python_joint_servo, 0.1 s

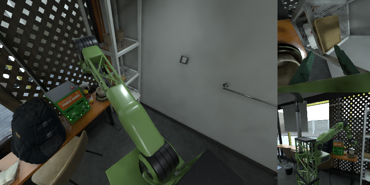R joints -2 62 79 117 -46 -148, 1067 -119 215, 21 -63 -75, 24 -71 66, 60. Torso joints 816. Base. Camera 6 147 989, 57 -41 -71, -59 -81 0
arm.servo_j([-0.034, 1.088, 1.374, 2.049, -0.794, -2.588])
arm.gripper.move(0.060)
torso.move(0.816)
base.move(0.000, 0.000, 0.000)

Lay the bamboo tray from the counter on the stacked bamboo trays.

finish()
